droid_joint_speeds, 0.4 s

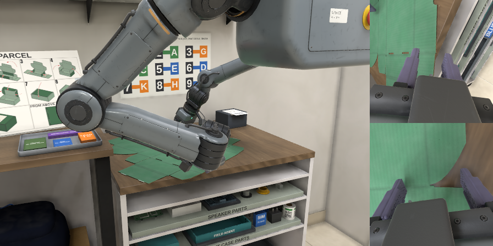R joints 67 6 -95 39 -37 -4 94, 694 -33 25, 40 31 -86, 44 -89 -11, 94. L joints 38 40 -129 126 75 -48 -41, 282 81 55, 69 -34 -64, -71 -13 -69, 40. Torso joints 538. Base. Camera -471 575 414, 84 -47 -25, -49 -87 -1

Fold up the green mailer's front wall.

[-0.06, 0.44, 0.07, 0.77, 0.01, -0.34, 0.11, 0.00, -0.01, 0.00, 0.00, -0.01, 0.00, 0.01, 0.00, 0.57, 0.000, 0.000, 0.000, 0.000]
